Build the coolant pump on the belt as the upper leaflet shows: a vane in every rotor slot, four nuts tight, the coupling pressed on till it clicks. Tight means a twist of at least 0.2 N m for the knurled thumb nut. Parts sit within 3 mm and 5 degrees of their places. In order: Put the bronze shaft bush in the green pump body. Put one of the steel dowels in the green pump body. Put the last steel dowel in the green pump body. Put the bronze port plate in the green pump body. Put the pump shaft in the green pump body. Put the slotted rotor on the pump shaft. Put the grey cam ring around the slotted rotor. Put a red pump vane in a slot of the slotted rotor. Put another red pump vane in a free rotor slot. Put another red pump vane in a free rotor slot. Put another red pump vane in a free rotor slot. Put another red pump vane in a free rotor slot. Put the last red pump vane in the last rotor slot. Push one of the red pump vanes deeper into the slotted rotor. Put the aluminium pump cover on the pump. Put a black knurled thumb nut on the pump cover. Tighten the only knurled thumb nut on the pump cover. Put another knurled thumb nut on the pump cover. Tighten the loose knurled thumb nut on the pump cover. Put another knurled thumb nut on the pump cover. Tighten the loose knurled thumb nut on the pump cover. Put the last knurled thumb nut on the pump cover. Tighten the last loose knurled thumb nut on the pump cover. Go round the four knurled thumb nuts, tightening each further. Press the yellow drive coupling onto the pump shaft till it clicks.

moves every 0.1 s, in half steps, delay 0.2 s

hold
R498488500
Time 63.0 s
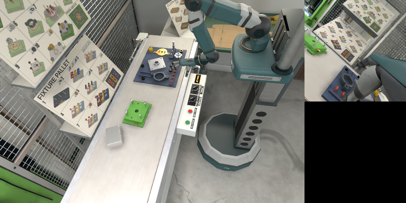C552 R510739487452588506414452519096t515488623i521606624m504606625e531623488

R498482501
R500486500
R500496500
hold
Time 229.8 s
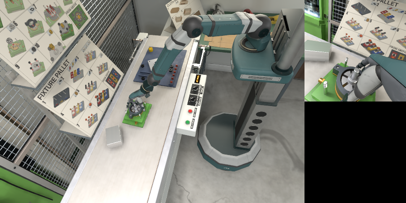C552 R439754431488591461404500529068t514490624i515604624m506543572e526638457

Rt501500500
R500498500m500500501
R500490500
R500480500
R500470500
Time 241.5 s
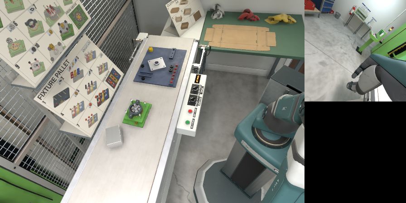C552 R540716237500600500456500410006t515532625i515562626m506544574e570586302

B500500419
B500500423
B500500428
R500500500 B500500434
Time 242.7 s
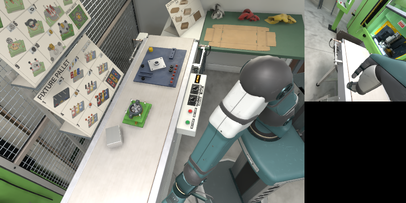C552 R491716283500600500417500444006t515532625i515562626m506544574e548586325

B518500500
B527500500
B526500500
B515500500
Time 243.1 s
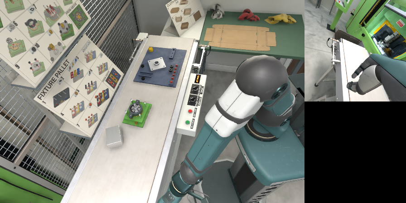C552 R484716283500600500417500445006t515532625i515562626m506544574e541586325

hold
R510494500
hold
hold
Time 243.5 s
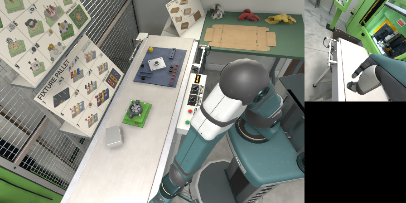C552 R481715282500600500417500445006t515532625i515562626m506544574e538586324

hold
hold
hold
hold
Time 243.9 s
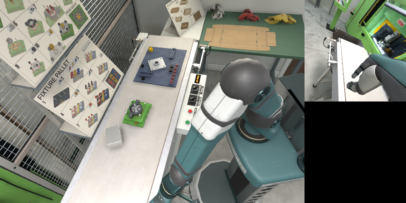C552 R480716282500600500417500445006t515532625i515562626m506544574e538586324

hold
R503504523498508500500
R507508551495518497500
R509514578493528496500
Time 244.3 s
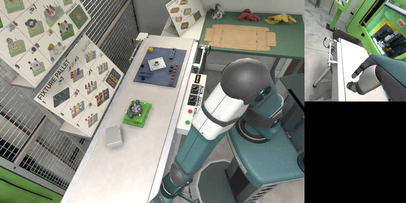C552 R480716282500600500416500445006t515532625i515562626m506544574e538586324

R507516592491534496500
R502516597491536496500
R498514598491538496500
R491514599490538498500
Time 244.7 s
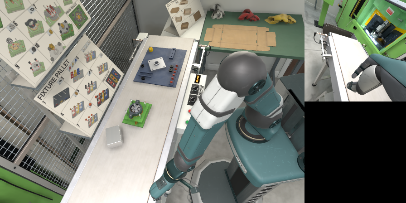C552 R482719300502600493406500467006t515532625i515562626m506544574e536585331

R484514597492538498500
R474512595492538498500
R468510595492540500500
R465510597492540500500
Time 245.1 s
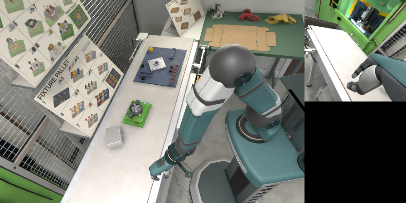C552 R479722318501599485400500493006t515532625i515562626m506544574e532586338

R463510598492538500500
R462510600493538503500
R462510602493538504500
R461510604491538504500
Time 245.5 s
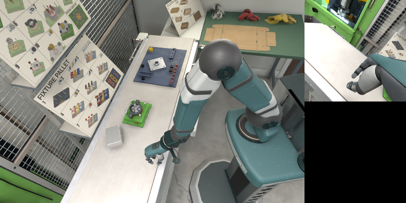C552 R472724337496598479402501521006t515532625i515562626m506544574e527588346

R465512605491538504500
R475512607491538504500
R489512608492538506500
R506512608492538506500
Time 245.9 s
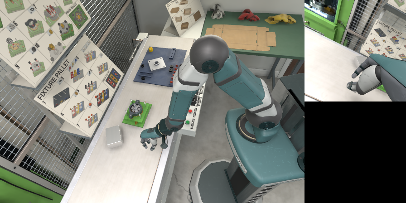C552 R465726356487596475412501547006t515532625i515562626m506544574e523592356

R518512607492538506500
R531512606492538508500
R540512604494540509500
R544512601494538509500
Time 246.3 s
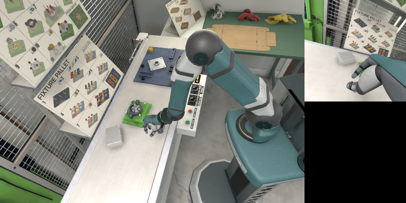C552 R467728377475593474428500569006t515532625i515562626m506544574e522594367

R544512601494538509500
R546514603494538509500
R546514603496538509500
R547514605496538509500
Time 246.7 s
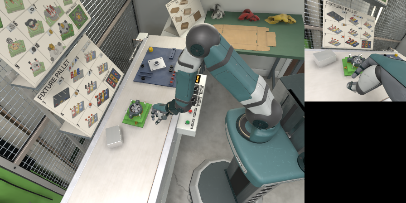C552 R474730394464590477446500584006t515532625i515562626m506544574e523596376

R549514608497538512500
R549514608497538512500
R550514610497538512500
R550514610499536512500
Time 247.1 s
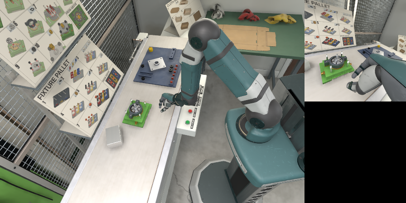C552 R484733418451586486474500597006t515532625i515562626m506544574e527602392

R550514610501536513500
R550514610501534513500
R550516610501534513500
R548520612501532513500
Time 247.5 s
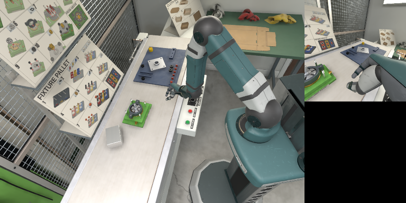C552 R492736440441581499499500600006t515532625i515562626m506544574e533608404

R544526611502528511500
R536536609504526511500
R530544608504522511500
R525550604504520511500
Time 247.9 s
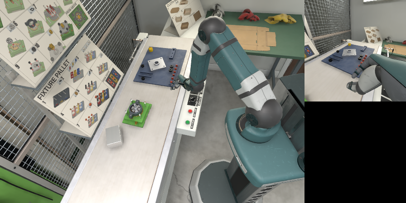C552 R500741463436576512519500598006t515532625i515562626m506544574e539617414

R520552599504518511500
R515546584504514509500
R512536564504510507500
R510520537
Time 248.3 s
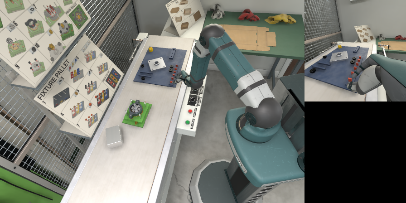C552 R503750481432571521530501595006t515532625i515562626m506544574e541628421

hold
R503500503500500500500
hold
R500500502
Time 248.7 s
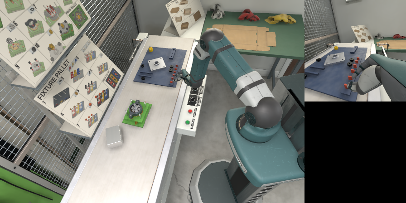C552 R504753487432569525534500594006t515532625i515562626m506544574e542635425

R486506507500498500500
R474516513500496500500
R475528511
R484534507
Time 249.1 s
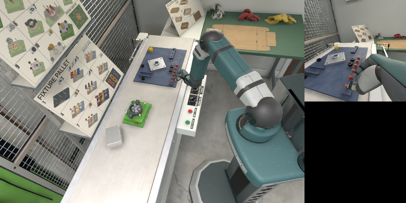C552 R503754488432569524533500594006t515532625i515562626m506544574e542636425

R495532503
R500524500500500500500
R500514498
R500504500
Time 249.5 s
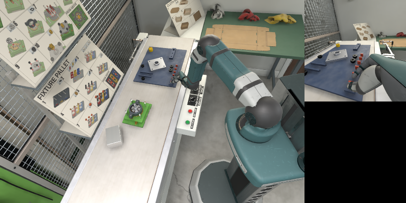C552 R500761489431569523532500595006t515532625i515562626m506544574e540643426

hold
hold
Rt500506500i501494500
hold
Rt500506500i501494500
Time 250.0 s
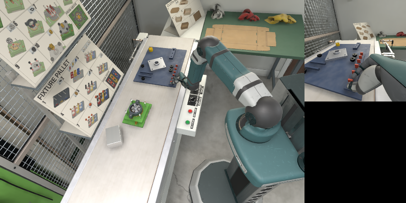C552 R500762489431569523532500595006t515532625i515562626m506544574e540644426

Rt500506500i501494500
Rt500505500i501494500
Rt500503499i501496499
Rt500507497i501492497m500500498
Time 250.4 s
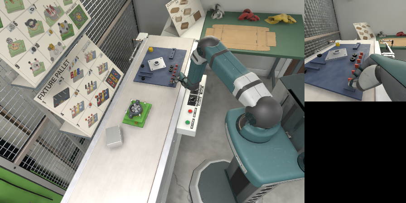C552 R500762489431569523532500595000t516538625i516555627m506544574e540644426

Rt501512495i502489495m500500497
Rt501513495i502488495m500500497
Rt501514495i502488495m500500497
Rt501513496m500500497
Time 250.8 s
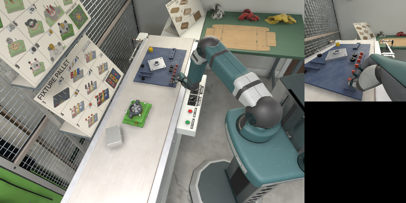C552 R500762489431569523532500595000t516539624i517554626m506544572e540644426

Rm500500497
Rm500500497
R500488500
R500466500m500500497
R492446492500498500500
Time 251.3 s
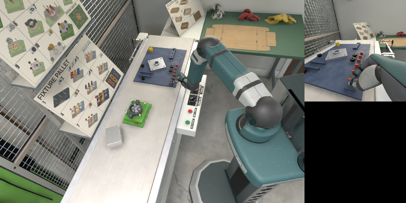C552 R500762489431569523532500595000t516539625i517554626m506544568e540644426

R475434474500494500500m500500497
R457430455501490502500
R444432442501488502500
R439438436500486502500t503513496m500501499
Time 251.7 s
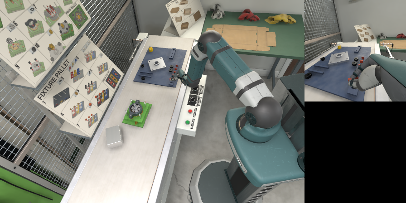C552 R497750486430569521529500596000t515539625i517554626m506544564e539631421

R435442434500484502500
R430452428500484502500
R427464425499482504500
R424478423501482504500
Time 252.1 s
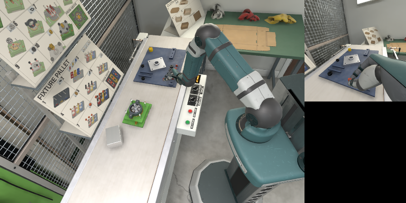C552 R486739475428568515521500598000t515539625i517554626m506545563e535622415

R424490421501480504500
R422496420500480502500
R423500418500480502500
R423502418499480504500
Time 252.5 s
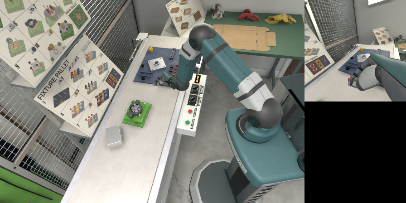C552 R472733459425566506508500600000t516539625i517554626m506545563e528617407

R424504419499480504500
R429516426499482504500
R437538436499484504500
R455556455500488502500
